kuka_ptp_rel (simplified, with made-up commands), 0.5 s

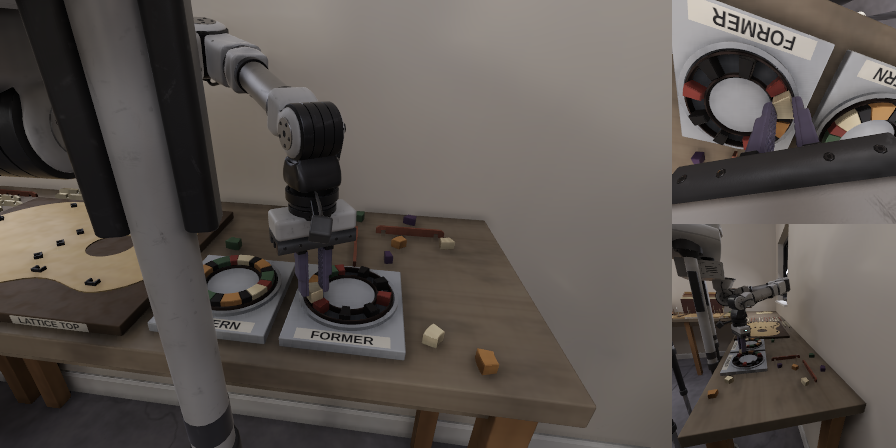R joints 13 103 97 144 89 75 8, 268 -288 914, 0 -1 -100, -26 97 -1, 20. Torso joints 672. Base. Camera -157 -253 1220, 89 -14 -44, -14 -99 2

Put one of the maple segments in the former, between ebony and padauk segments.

PTP_REL {A1 0.46, A2 -0.49, A3 1.31, A4 -0.42, A5 1.25, A6 -0.36, A7 -0.10}
GRIP(0.2)
